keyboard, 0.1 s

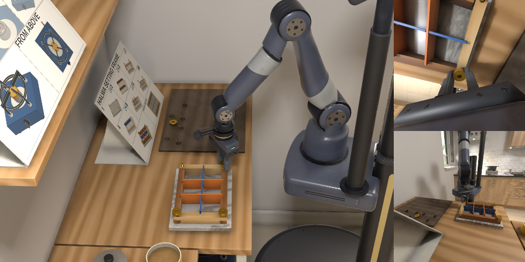R 36 1225 1413, 0 100 0, -48 0 88, 28. Base. Camera 2138, -3 61 79, 100 4 0

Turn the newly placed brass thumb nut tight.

> e13 x27
